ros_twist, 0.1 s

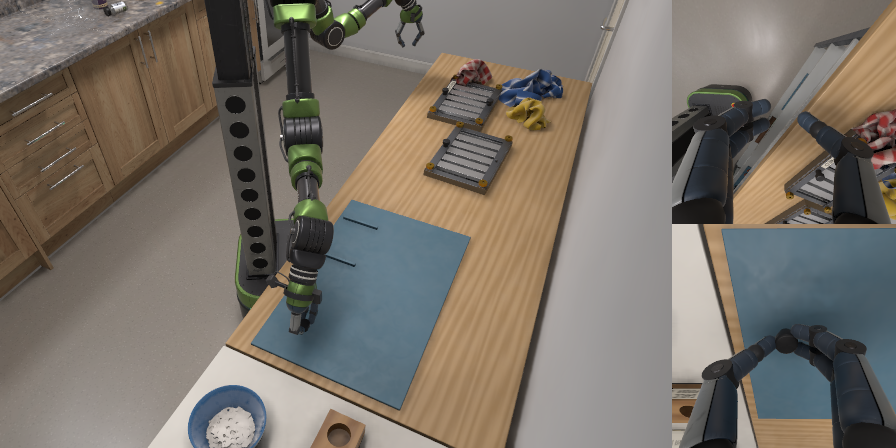R 68 -844 928, 0 0 -100, 42 91 0, 16, tips 0 -16 145, 12 16 146, -12 17 146. L 541 474 998, 0 0 -100, 100 -4 0, 30, tips 0 24 145, 12 -23 146, -12 -23 147. Base. Camera 95 -1531 1904, 5 72 -69, 100 -7 0

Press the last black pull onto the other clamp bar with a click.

right_twist: {linear: {x: 0.178, y: 0.163, z: 0.051}, angular: {x: -0.02, y: 0.02, z: 0.41}}
right_gripper: {position: 0.001}
right_thumb: {thumb_x: 0.000, thumb_y: 0.000, thumb_z: 0.000}
right_index: {index_x: 0.000, index_y: 0.000, index_z: 0.000}
right_middle: {middle_x: 0.000, middle_y: 0.000, middle_z: 0.000}
left_twist: {linear: {x: 0.000, y: 0.000, z: 0.000}, angular: {x: 0.00, y: 0.00, z: 0.00}}
left_gripper: {position: 0.030}
left_thumb: {thumb_x: 0.000, thumb_y: 0.000, thumb_z: 0.000}
left_index: {index_x: 0.000, index_y: 0.000, index_z: 0.000}
left_middle: {middle_x: 0.000, middle_y: 0.000, middle_z: 0.000}
cmd_vel: {linear: {x: 0.000, y: 0.000}, angular: {z: 0.00}}
